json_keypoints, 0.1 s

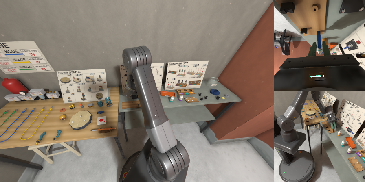R 435 318 60, 47 -53 -71, 74 67 -1, 20. Base. Head 36 42. Camera -102 52 681, 60 44 -67, 59 -80 0
{"arm": {"points": [378.2, 381.1, 145.0, 420.0, 304.4, 60.3, 449.9, 331.7, 60.0]}, "base": [0.0, 0.0, 0.000], "head": [0.636, 0.738]}

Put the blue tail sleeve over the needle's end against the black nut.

{"arm": {"points": [378.0, 380.9, 142.7, 419.9, 304.5, 57.8, 449.8, 331.8, 57.6]}}
